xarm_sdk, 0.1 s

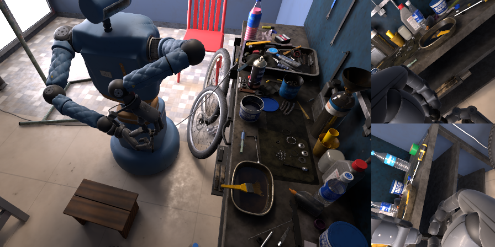R 505 311 85, -42 90 4, 81 40 -44, 0, tips 18 36 108, 24 52 109, 6 45 63, -14 43 56. L 507 305 132, 0 -1 -100, 1 -100 1, 17, tips 16 -30 123, 25 -64 125, 6 -63 124, -13 -42 58. Camera 1057 563 876, -63 -13 -76, -20 98 0
right.set_servo_cartesian([504.5, 310.6, 85.0, -85.1, -64.0, 20.7])
right.set_gripper_position(0)
right.move_thumb(17.6, 36.2, 107.5)
right.move_index(24.4, 52.4, 108.6)
right.move_middle(5.6, 45.0, 63.4)
right.move_ring(-13.6, 43.0, 56.4)
left.set_servo_cartesian([507.3, 305.0, 132.0, 179.7, -0.1, 0.4])
left.set_gripper_position(149)
left.move_thumb(16.4, -30.3, 122.9)
left.move_index(25.0, -63.9, 124.9)
left.move_middle(5.6, -63.2, 124.2)
left.move_ring(-13.4, -41.8, 58.5)

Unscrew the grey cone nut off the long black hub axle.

right.set_servo_cartesian([504.5, 310.7, 85.1, -85.3, -64.0, 20.9])
right.move_thumb(23.7, 51.3, 101.5)
right.move_index(23.4, 33.3, 89.6)
right.move_ring(-13.5, 43.1, 56.4)
left.set_servo_cartesian([505.5, 304.3, 131.5, 179.6, -0.1, -26.6])
left.set_gripper_position(209)
left.move_thumb(16.5, -27.5, 122.8)
left.move_index(25.0, -68.9, 123.9)
left.move_middle(5.6, -66.8, 124.2)
left.move_ring(-13.4, -40.8, 63.2)
